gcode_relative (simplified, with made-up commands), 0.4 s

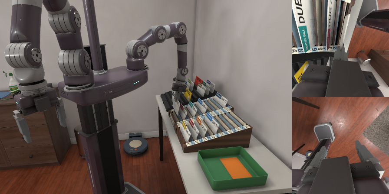R 214 -404 394, 0 0 -100, 0 -100 0, 94. L 134 502 156, -13 -12 -98, -71 -68 18, 2. Base. Camera 759 -556 671, -61 70 -37, 77 64 -5

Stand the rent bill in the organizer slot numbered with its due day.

T1 G91 G1 X0.5 Y-0.4 Z-0.2
T2 G91 G1 X20.2 Y-27.0 Z-11.7 A0.0 B0.0 C0.0 S0.0
